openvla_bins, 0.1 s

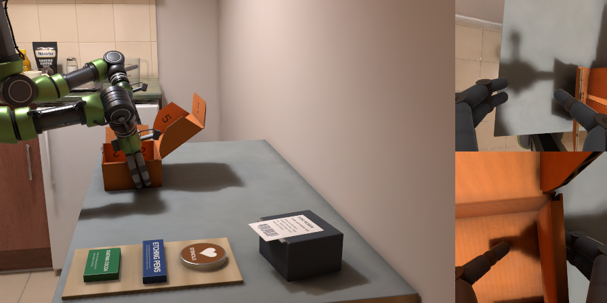R -229 81 1310, 26 93 26, 22 21 -95, 58, tips 0 -38 136, 12 37 137, -12 37 137. L -313 -89 1657, 33 94 13, 17 8 -98, 64, tips 0 41 140, 12 -40 141, -12 -40 141. Base. Camera 444, 0 -96 -27

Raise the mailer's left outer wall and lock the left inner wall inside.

128 128 128 128 128 128 138 128 128 128 128 128 128 128 128 128 129 131 124 124 128 129 129 128 128 128 128 128 128 128 128 128 128 128 128
